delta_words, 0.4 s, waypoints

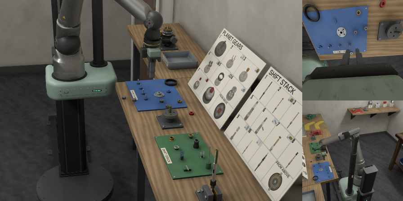R 23 739 1702, 0 100 0, 23 0 -97, 18. Base. Camera 865, 1 45 89, 100 -3 0

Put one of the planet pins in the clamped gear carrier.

R left 20 down 88 away 13 tipaway 0 B500500500
